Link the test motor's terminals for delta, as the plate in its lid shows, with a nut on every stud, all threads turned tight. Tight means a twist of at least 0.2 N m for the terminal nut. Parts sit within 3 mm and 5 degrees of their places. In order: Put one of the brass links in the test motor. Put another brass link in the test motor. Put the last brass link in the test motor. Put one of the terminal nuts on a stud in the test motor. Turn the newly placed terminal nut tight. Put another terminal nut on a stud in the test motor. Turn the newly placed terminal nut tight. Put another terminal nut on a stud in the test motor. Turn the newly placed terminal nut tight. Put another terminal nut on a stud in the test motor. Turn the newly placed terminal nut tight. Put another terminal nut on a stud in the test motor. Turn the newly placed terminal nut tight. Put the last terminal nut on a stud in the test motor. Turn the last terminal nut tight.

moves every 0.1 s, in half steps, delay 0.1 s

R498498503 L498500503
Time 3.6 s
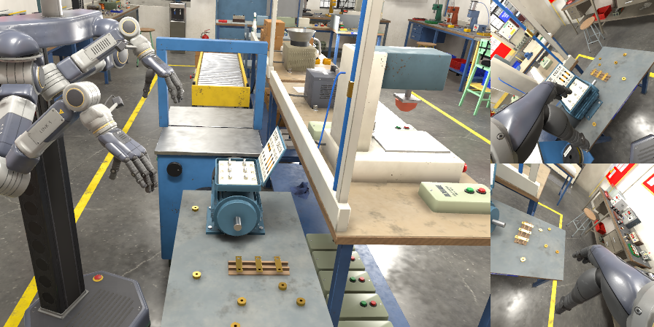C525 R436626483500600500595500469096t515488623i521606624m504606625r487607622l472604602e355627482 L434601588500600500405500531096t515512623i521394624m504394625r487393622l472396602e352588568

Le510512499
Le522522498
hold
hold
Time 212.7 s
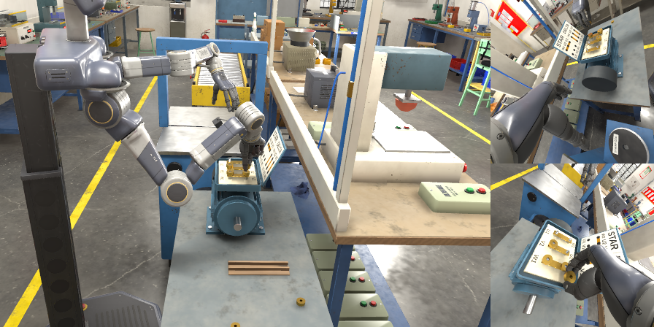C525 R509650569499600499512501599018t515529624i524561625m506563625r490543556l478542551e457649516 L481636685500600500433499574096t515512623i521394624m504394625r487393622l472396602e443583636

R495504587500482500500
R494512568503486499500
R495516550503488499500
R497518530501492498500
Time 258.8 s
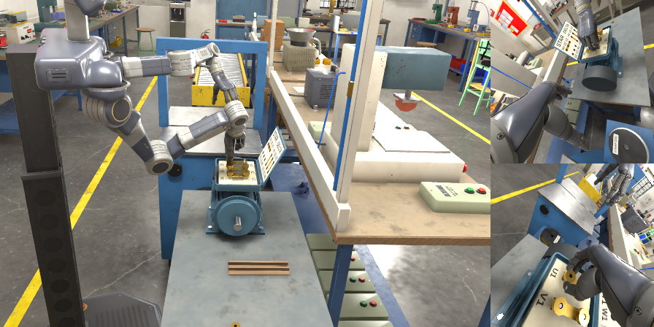C525 R494661603500600500496501600021t515529624i524565625m506565625r490541566l479539559e434646562 L481636685500600500433500574096t515512623i521394624m504394625r487393622l472396602e443583636

R497498498t501509498i499495499r500500497l501500497
Rt502511497i499495498m500495498r500500497l501500497
R497498498500526500500t502513496i499493498m500494497
R497498498500574500500t502515496i499492498m500492498r500500497l500500498e446520498
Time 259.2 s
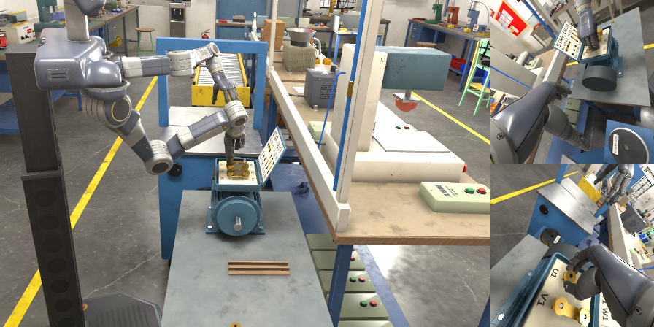C525 R494661603500600499499501600019t515530624i524564625m506564625r491541562l480539555e433646562 L481636685500600500433500574096t515512623i521394624m504394625r487393622l472396602e443583636

R497498498500606500500r499500497l500500498
R497498498500616500500t502517495i499491498m500492498
R497500498500620500500t503518494m500491496r500501497l500501498e433510497
R498500499498620499500i498490497r500501498
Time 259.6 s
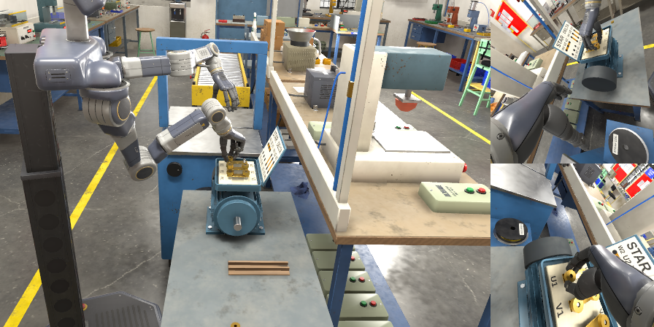C525 R493661603499600500570501572018t513531624i524563625m506565625r490540559l479539553e420651560 L481636685500600500433500574096t515512623i521394624m504394625r487393622l472396602e443583636

R498500499498618499500t504514496i498492497m500492497
R498498499498618499500t504512497i498493498m500494498r500501499l500501499
R498498499498620499500t504511497
R498500499498620499500t503510497i498494498r500501499
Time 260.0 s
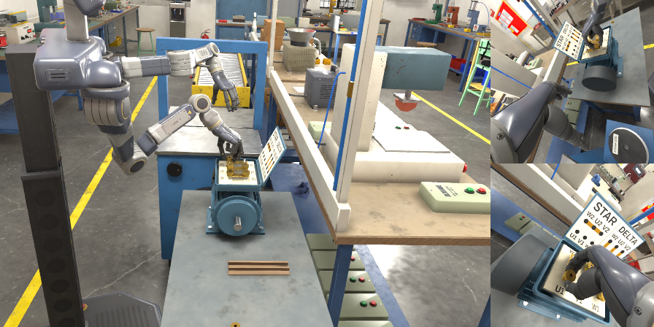C525 R493661603499600501600501491018t514531624i524563625m506564625r490542557l479541551e411649565 L481636685500600500433500574096t515512623i521394624m504394625r487393622l472396602e443583636

R498500499500620500500r499501499l500501500
R498500499499620502500t502509497
R498498499497592501500t501505499i500497499m500497499
R497498498497544501500t500500501i501500500m500499500r501499500l500499500
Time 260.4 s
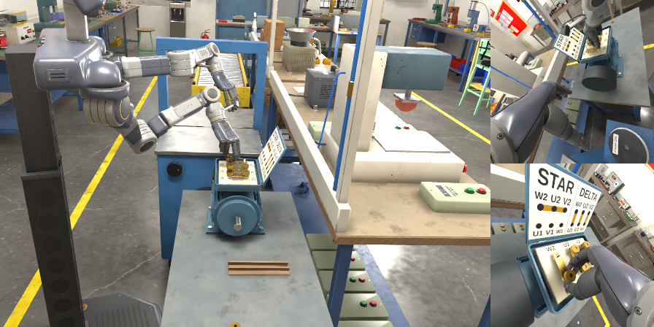C525 R494661603500600501557501418019t515530624i524564625m506564625r490542556l478542551e416635578 L481636685500600500433500574096t515512623i521394624m504394625r487393622l472396602e443583636

R497498496500484500500t500499500i500501500m500501500e490506497
R497498496502428501500t501497500i500503500m500503500
R497500498502394501500t500496499i499504500m500504499
R497498496500382500500t500497500i500503500m500503500
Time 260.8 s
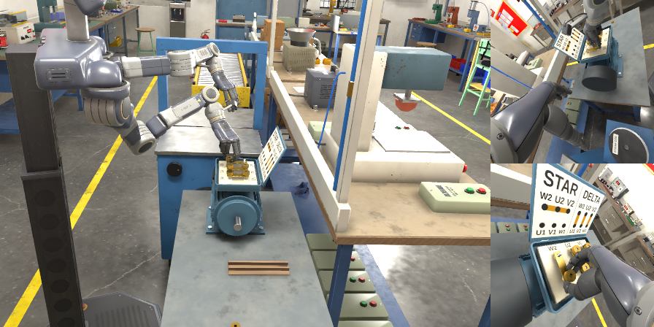C525 R493661604499600501576501435024t515528624i524566625m506567625r491541556l478541551e415636578 L481636685500600500433500574096t515512623i521394624m504394625r487393622l472396602e443583636

R498498495498382499500
R500498496500382500500
R500500496500382500500t500499500i500501500r500498502l501499502e512530461
R500500496500382500500r499499506l501499505
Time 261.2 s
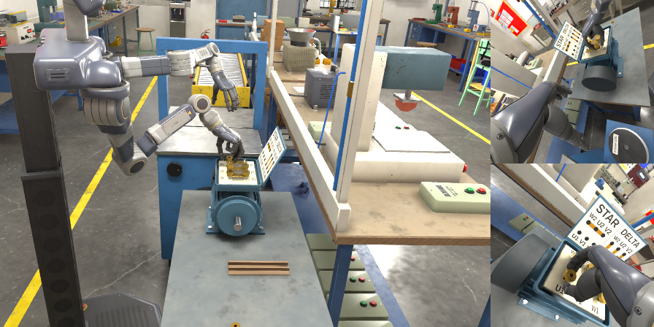C525 R493661603499600500596501529029t515525624i524569625m506570625r491541557l478540551e411650563 L481636685500600500433500574096t515512623i521394624m504394625r487393622l472396602e443583636

R499498497500382500500
R499500497502382501500r500500504
R499500497502382501500t500504500i500495500m500495500r500500505l500499505e576478515
R499498497502380501500
